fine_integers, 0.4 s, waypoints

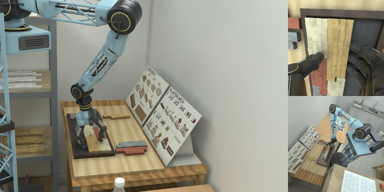R 350 -202 54, 17 -11 -98, -85 48 -20, 58, tips 0 -41 176, 30 41 178, 0 40 178, -30 40 178. Camera -620 -1417 870, 69 63 -34, 69 -72 8
35009,-20177,5354,-15323,26235,-2725,5844,0,-4142,17577,3034,4067,17841,0,4032,17836,-3034,3990,17807

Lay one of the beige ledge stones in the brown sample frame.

35931,-19725,7198,-15844,25813,-2788,6587,0,-4585,17576,3034,4378,17741,0,4402,17735,-3034,4407,17807
